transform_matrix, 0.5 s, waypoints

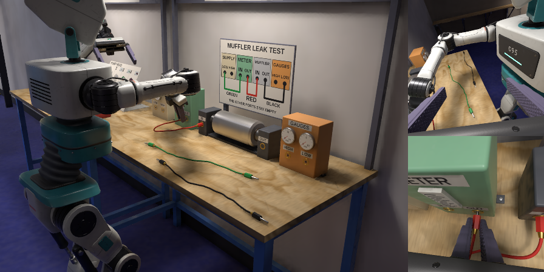R 601 30 63, 45 21 -87, -8 -96 -27, 15. L 330 128 353, -24 -86 -45, -96 28 -3, 128. Base. Camera -542 -1283 585, 66 67 -33, 71 -70 0
right matrix: 0.890 -0.077 0.450 0.601 -0.189 -0.959 0.210 0.030 0.416 -0.272 -0.868 0.063; gripper: 0.015
left matrix: -0.153 -0.959 -0.237 0.330 -0.429 0.280 -0.859 0.128 0.890 -0.030 -0.454 0.353; gripper: 0.128
base: 0.000 0.000 0.000

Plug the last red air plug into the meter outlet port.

right matrix: 0.881 -0.076 0.467 0.611 -0.193 -0.959 0.208 0.028 0.432 -0.274 -0.859 0.062; gripper: 0.000
left matrix: -0.151 -0.960 -0.238 0.332 -0.428 0.280 -0.859 0.128 0.891 -0.028 -0.453 0.352
